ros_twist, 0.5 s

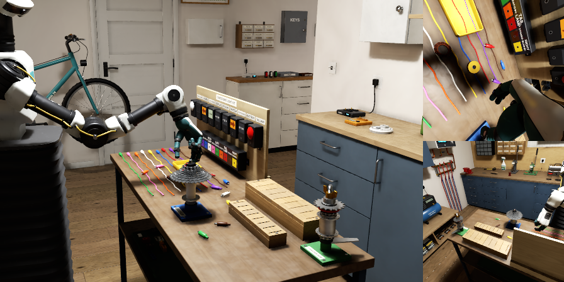R 592 -226 129, -25 -52 -81, 84 30 -46, 52, tips 15 13 124, 24 80 126, 6 81 125, -10 40 67, -21 39 60. Base. Camera 329 -1698 581, 23 94 -25, 97 -24 1

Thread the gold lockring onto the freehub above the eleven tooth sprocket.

twist: {linear: {x: 0.041, y: 0.067, z: -0.048}, angular: {x: 0.47, y: 0.01, z: 0.54}}
gripper: {position: 0.052}
thumb: {thumb_x: 0.000, thumb_y: 0.000, thumb_z: 0.000}
index: {index_x: 0.000, index_y: 0.000, index_z: 0.000}
middle: {middle_x: 0.000, middle_y: 0.000, middle_z: 0.000}
ring: {ring_x: 0.000, ring_y: 0.000, ring_z: 0.000}
little: {little_x: 0.000, little_y: 0.000, little_z: 0.000}
cmd_vel: {linear: {x: 0.000, y: 0.000}, angular: {z: 0.000}}
